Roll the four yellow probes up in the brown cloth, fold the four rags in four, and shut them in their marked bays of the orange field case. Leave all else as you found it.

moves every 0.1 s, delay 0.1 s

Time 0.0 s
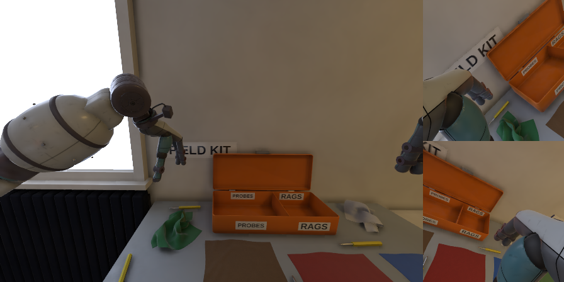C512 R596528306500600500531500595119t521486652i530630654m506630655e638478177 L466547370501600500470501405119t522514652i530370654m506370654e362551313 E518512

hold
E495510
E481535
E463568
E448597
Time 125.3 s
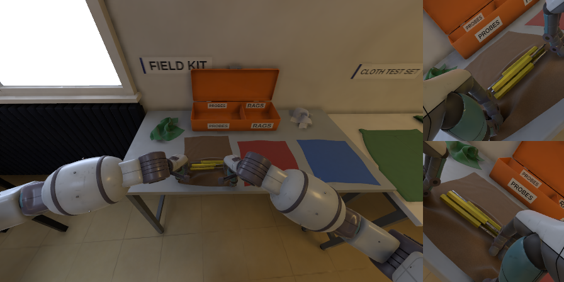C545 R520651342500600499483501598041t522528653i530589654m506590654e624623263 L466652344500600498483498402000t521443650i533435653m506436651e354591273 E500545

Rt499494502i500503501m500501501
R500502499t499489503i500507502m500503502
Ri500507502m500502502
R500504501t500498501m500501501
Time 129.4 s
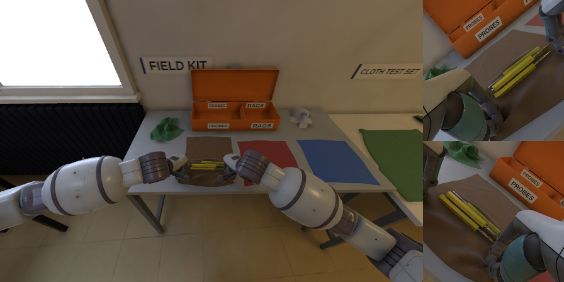C545 R520651344500600498482502598000t521556649i530567652m506565651e623623264 L466652344500600498483498402000t521443650i533435653m506436651e354591273 E500545

hold
Rm501496499
Ri499483493
Rt505523489
hold
Lt504476489
Rt504519492i500486494m500498499 Lt504481491i496514494m500503498
Rt503516494i500488496m500499500 Lt503484493i496512495m500502499
Rt503514495i499489496 Lt503486495i497511496
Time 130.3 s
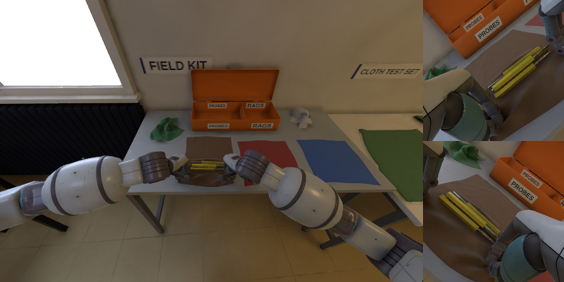C545 R520651344500600498482502598000t521556650i530567653m507564651e623623264 L466652344500600498483498402000t521443650i532435653m506436652e354591273 E500545

Rt502513495i499490496 Lt504487495i499511496m501501500
Rt502512495i499490496 Lt504488495i499510496
R500504501i499491497m500499500 Lt503488495
Rt502511496 Lt503488496
R500501502i499492497 L500500502t503489496i499509497
R501497503498500499500 L499496503498500501500
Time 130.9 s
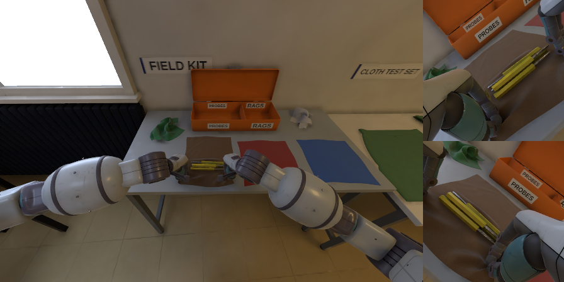C545 R520651344500600498482502598000t521555651i530567653m507564652e623623264 L466652344500600498483498402000t520445651i530434653m506435652e354591273 E500545

R501494504497500499500 L500493504497500501500
R500490505497500499500 L501490505496500501500
R500491504496500499500t502510496 L501490504496500501500
R500491505496500499500 L500491505496500501500
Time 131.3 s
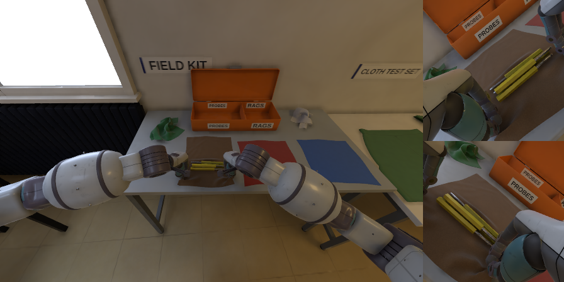C545 R520648345501600495482506598000t521556651i529568654m507564653e622622266 L466649345499600494483494402000t520445651i530434654m506435652e355590275 E500545

hold
hold
hold
Lt503490497i499509497m500501500
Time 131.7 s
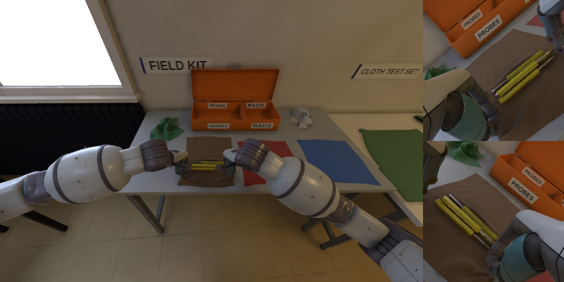C545 R520647346502600491482509598000t521556651i529568654m507564653e621622269 L466647346498600491483491402000t520445651i530434654m506435652e356589277 E500545

Rt501504498i500495498m499501500 Lt502498499i500503499m499499501
R500500499501500500500t500496500i501500500m499504501 L500500499501500500500t501504501i500499500m499497502
R500499498502499501500t500495501i501501501 L500499498502501499500t501504501
R500497496503499501500t500494501i500502501m500504501 L500497497503501499500t501506501i500498500m500497501
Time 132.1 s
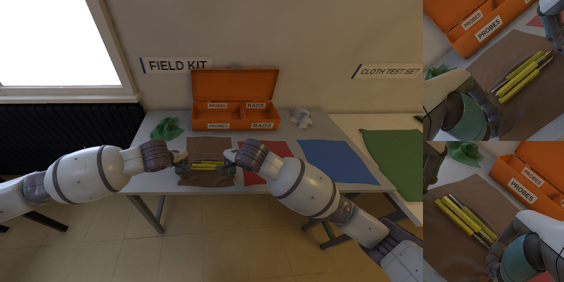C545 R520647346502600492482508598000t521553651i530568654m506567653e621622269 L466647346498600492483492402000t520447652i530433654m506433654e356589277 E500545

R500496495504498501500t500491502i500505501m500505501 L499496496504502499500t501507501i500496501m500497501
R500496494505498501500t500490502i500506501m500506501 L500496495505502499500t501510501i500493501m500494500
R501497494506498501500t500494501i500504500m500503501 L500496494506502499500t500505500i500497500m500497500
R500496494506498502500t501494500i500504500m500505500 L500496494507502498500t500505500i500496500m500495500
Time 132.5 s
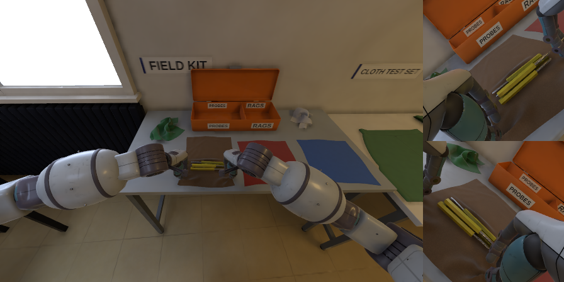C545 R520645345501600499480502598010t521543653i530574655m506573654e623621266 L466645345499600498480498402008t521456653i530427655m505428655e354588274 E500545

R500496494506497502500t501498500i500501500m500502500 L500496494507503498500t500502500i500498500m500498500
R500495493506497502500t501496500i500504500m500505500 L499496494506503498500t500504501i500496500m500495500
R500496494506498502500t500498500i500502499m500502500 L500496494506502498500t501502501i500498500m500498500
R500497494506498502500t500495500i500505500m500505500 L500497494506502499500t501505500i500495500m500495500
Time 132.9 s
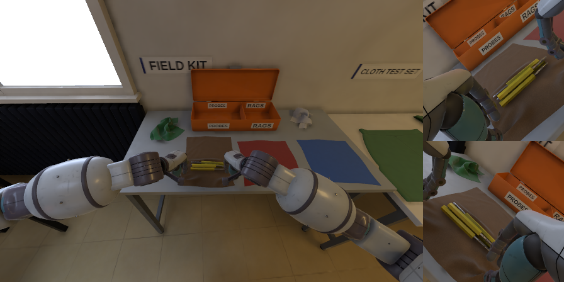C545 R520643342498600507476492597018t521539653i530577655m506577654e627621262 L466643343502600507476508403016t521460653i530424655m505424655e351588270 E500545

R499499494506497502500t500498500i500502500m500502500 L501499493506502498500t500502500i500498500m500499500
R499500493506497502500t500496500i500504500m500504500 L501499494506503498500t500504500i500496500m500496500
R499501493506498502500 L501501494506503498500t500501500i500499500m500499500
R498502493506498502500t500494500i500505500m500505500 L502502494506502498500t500504500i500496500m500495500
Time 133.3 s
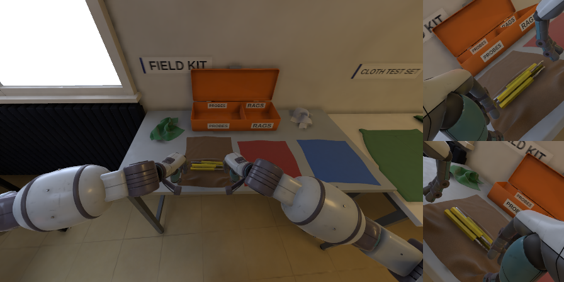C545 R520642340495599516473484595026t521535653i530581654m506582654e630621257 L466643340505599516473516405023t521464653i530420655m505420655e348588265 E500545

R498503494506497502500t500498500i500502500m500502500 L503503493506502498500t500502500i500499500m500499500
R497504493506497502500t500496500i500504500m500504500 L503504493506503498500t500505500i500496500m500496500
R498504493506498502500t500498500m500502500 L503503494506503498500t500502500i500499500m500499500
R497504493506498502500t500495500i500505500m500505500 L502504494506502497500t500504500i500496500m500496500
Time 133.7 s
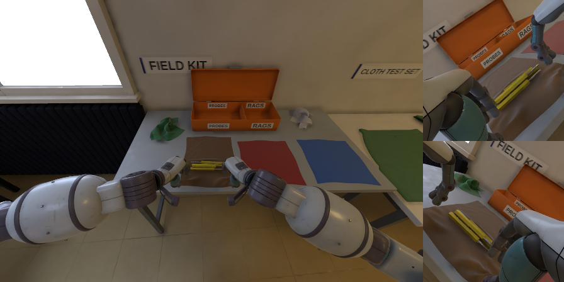C545 R518644338491597525470474592036t521530653i530586654m506586654e633621249 L468644338508597525470526408031t521468653i530416655m505416655e346589259 E500545

R498504494506497502500t500498500i500502500m500502500 L502504494506502497500t500501500i500499500m500499500
R498504493506497503500t500495500i500504500m500505500e508497486 L503504493506503498500t500504500i500496500m500496500
R498504493506497503500t500497500i499502500m500502500 L503503494506503498500t500501500i500499500m500499500
R498504494506497502500t500495500i499505500m500505500 L503504494506502498500t500504500i500496500m500496500e497500492
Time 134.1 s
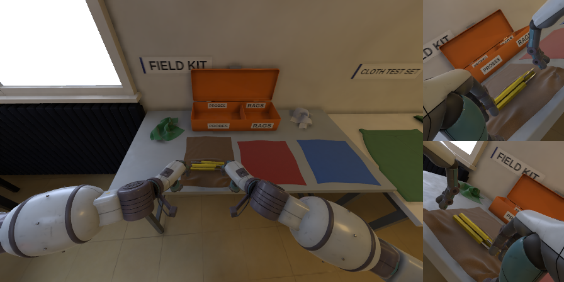C545 R518645336488594531468466589044t521526653i530590654m505591655e636621244 L469645336512594532468534411037t521471653i530413655m505413655e345590255 E500545

R498504494506498502500t501498500i500502500m500502500 L502504494506502497500t500501500i500499500m500499500e497500490
R497504493506498502500t501495500i500504500m500504500 L502504494506503497500t500505500i500496500m500496500
R497504493506497503500t500498500i500502500m500502500 L502504494506503498500t500502500i500499500m500499500
R498503494506497503500t500495500i500505500m500505500 L503503494506503498500t501504500i500496500m500496500
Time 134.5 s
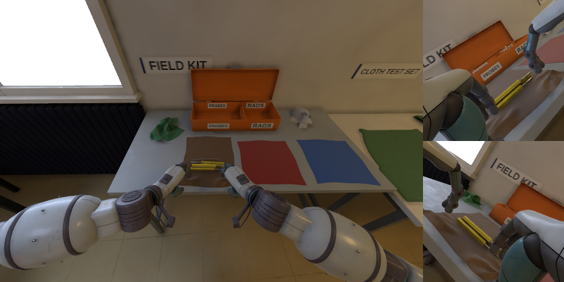C545 R516646333484591539466458584052t522522653i530594654m505595655e637621238 L470646334516591539466542416043t521474653i530410655m505410655e344591251 E500545

R498505494506498502500t500498500i500502500m500502500 L503504494506502497500t501501500i500499500m501499500
R498507494506498502500t500495500i500504500m500504500 L503506494506502497500t500504500i500496500m501496500
R498510493505497502500t500498500i500502500m500501500 L503509494505502498500t500501500i500499500m500499500
R499514494504498502500t500495500i500505500m500504500 L502513495504502499500t500504500i500496500m500496500
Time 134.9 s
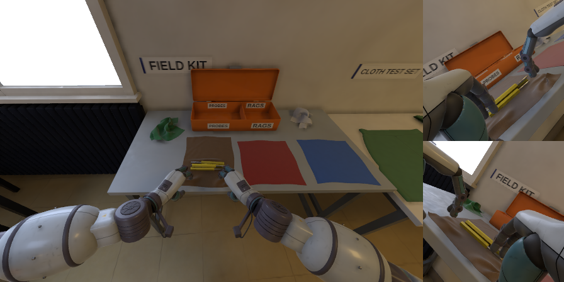C545 R515648331479587545465450579060t521518653i530598654m505599655e638622232 L471648331521587546465550421049t521477653i530407655m506407655e343593247 E500545

R499516497503499501500t500495500i500505500m500505500 L501516497503502499500t500507500i499493500m500493500
R499515499 L500516499t500510500i499490500m500490500
R500511500 L500512500
R500508500 L500508500
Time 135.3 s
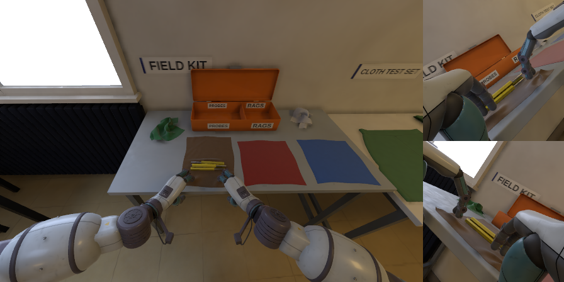C545 R515654330478585548464447577070t521513653i530603654m505603655e637624226 L472654330523585548464553423066t521485653i529398655m506398655e344596243 E500545

R500505500 L500505500
hold
R500501500
hold
